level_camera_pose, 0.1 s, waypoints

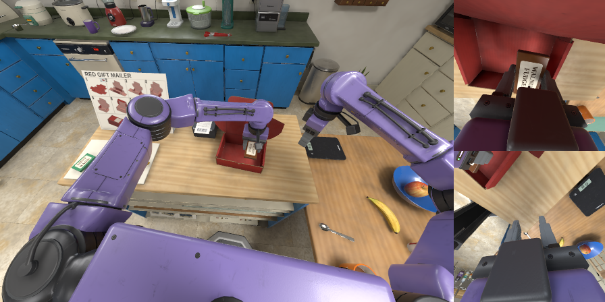R 295 440 351, 0 100 0, 70 -1 72, 40. L 114 560 398, 0 100 0, 97 0 -23, 54. Base. Head 10 56. Camera 655, 0 83 56, 100 0 0
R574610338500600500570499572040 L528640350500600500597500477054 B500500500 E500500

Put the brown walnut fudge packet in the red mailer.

R574610338500600501571499571040 L529652350500600501597500477044 E500498
